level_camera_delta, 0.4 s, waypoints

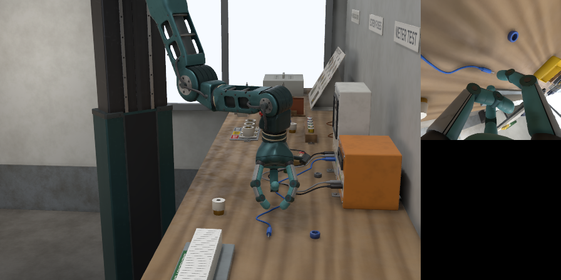R 143 482 1235, -4 87 -50, -6 -50 -87, 32, tips 0 29 106, 19 11 152, -19 11 152. Base. Camera 1398, 0 25 97, 100 2 0

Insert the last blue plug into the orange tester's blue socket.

R482506485500509500499t500500500i500500500m500500500 B500500500
